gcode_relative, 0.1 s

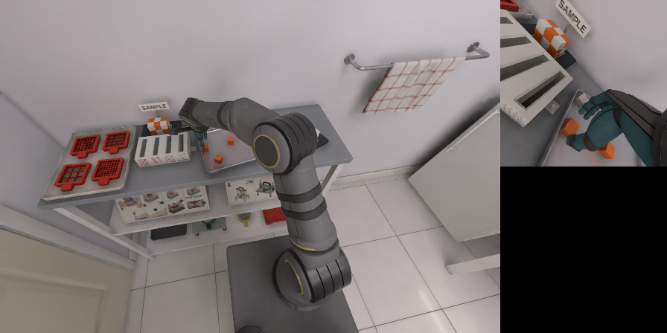R 554 228 51, -11 0 -99, 99 -4 -11, 38, tips 12 13 104, 18 64 106, 3 65 106. Base. Camera 12 146 596, 58 -11 -81, -18 -98 0

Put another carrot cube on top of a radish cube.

G91 G1 X-0.4 Y0.8 Z-5.2 A0.0 B0.0 C0.0 S38.9
